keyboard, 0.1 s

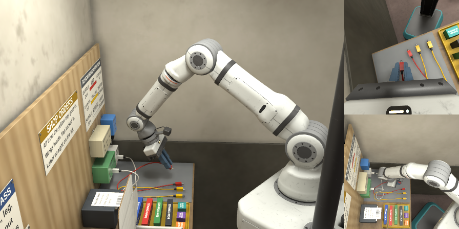R -26 778 1267, 48 88 3, -28 19 -94, 11. Camera 856, -1 41 91, 100 1 0

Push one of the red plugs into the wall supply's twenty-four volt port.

> a3 r2 e5 j3 x11
